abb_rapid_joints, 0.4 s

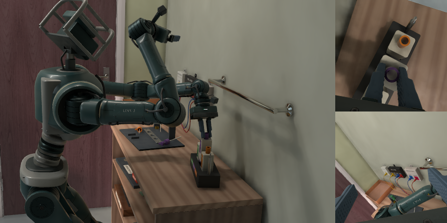R joints 92 34 -23 122 -103 77 54, 370 -66 606, 61 79 -7, 74 -60 -31, 110. L joints 81 6 -67 56 -93 83 -41, 582 -44 184, 3 -44 -90, -100 -5 -1, 19. Torso joints 379. Base. Camera -46 -1569 689, 28 93 -24, 96 -27 5
T_ROB_R: MoveAbsJ [91.7,33.9,-23.1,122.3,-103.2,77.0,54.4], vmax, fine, tool0;
T_ROB_R: g_MoveTo 110.0;
T_ROB_L: MoveAbsJ [80.9,6.3,-67.1,56.0,-93.3,82.7,-41.0], vmax, fine, tool0;
T_ROB_L: g_MoveTo 19.1;
Set_torso [378.6];
Set_base [0.0,0.0,0.0];

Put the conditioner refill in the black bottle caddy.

T_ROB_L: MoveAbsJ [78.8,6.1,-68.0,55.2,-93.9,80.9,-42.0], vmax, fine, tool0;
T_ROB_L: g_MoveTo 15.2;
Set_base [-0.1,0.1,0.0];
